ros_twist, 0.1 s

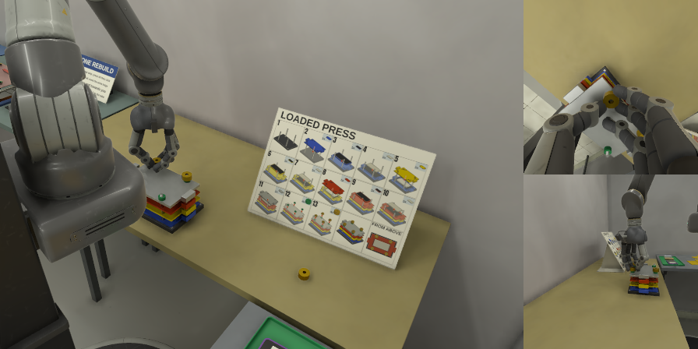R 363 227 116, -2 -4 -100, 88 -48 1, 12, tips 0 -19 174, 30 12 178, 0 17 178, -30 -3 172. Base. Camera -145 -646 794, 60 55 -58, 71 -70 7

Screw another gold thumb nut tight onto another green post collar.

twist: {linear: {x: -0.012, y: 0.008, z: 0.001}, angular: {x: 0.00, y: 0.00, z: -1.97}}
gripper: {position: 0.000}
thumb: {thumb_x: 0.000, thumb_y: 0.000, thumb_z: 0.000}
index: {index_x: 0.000, index_y: 0.000, index_z: 0.000}
middle: {middle_x: 0.000, middle_y: 0.000, middle_z: 0.000}
ring: {ring_x: 0.000, ring_y: 0.000, ring_z: 0.000}
cmd_vel: {linear: {x: 0.000, y: 0.000}, angular: {z: 0.00}}
